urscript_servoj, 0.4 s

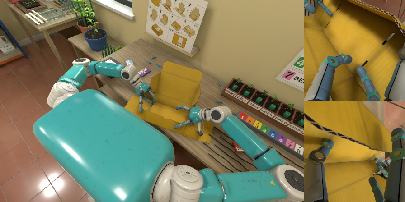R joints 64 69 -62 121 107 -48 -37, 403 -128 57, 0 69 -72, -3 72 69, 97, tips 0 -58 127, 84 0 117, 0 53 123, -95 0 109. L joints 56 55 -52 124 -96 54 -102, 389 64 48, 5 -71 -70, -100 -9 1, 126, tips 0 103 101, 15 0 123, 0 -98 106, -15 0 123. Torso joints 313. Base. Camera -51 -229 733, 51 34 -79, 59 -81 3
servoj([1.1175, 1.2114, -1.0746, 2.1078, 1.8603, -0.8330, -0.6433]) # right
rq_move(58) # right
set_thumb([0.000, -0.058, 0.127]) # right
set_index([0.084, 0.000, 0.117]) # right
set_middle([0.000, 0.053, 0.123]) # right
set_ring([-0.095, 0.000, 0.109]) # right
servoj([0.9718, 0.9576, -0.9025, 2.1677, -1.6688, 0.9458, -1.7886]) # left
rq_move(0) # left
set_thumb([0.000, 0.103, 0.101]) # left
set_index([0.015, 0.000, 0.123]) # left
set_middle([0.000, -0.098, 0.106]) # left
set_ring([-0.015, 0.000, 0.123]) # left
set_torso([0.313])
set_base([0.000, 0.000, 0.0000])

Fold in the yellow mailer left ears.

servoj([1.1008, 1.2031, -1.0758, 2.0982, 1.8754, -0.8286, -0.6627]) # right
rq_move(34) # right
set_thumb([0.000, -0.070, 0.124]) # right
set_index([0.084, 0.000, 0.118]) # right
set_ring([-0.092, 0.000, 0.111]) # right
servoj([0.9969, 0.9323, -0.8967, 2.0536, -1.5741, 0.9687, -1.9407]) # left
set_thumb([0.000, 0.101, 0.103]) # left
set_index([0.016, 0.000, 0.123]) # left
set_ring([-0.016, 0.000, 0.123]) # left
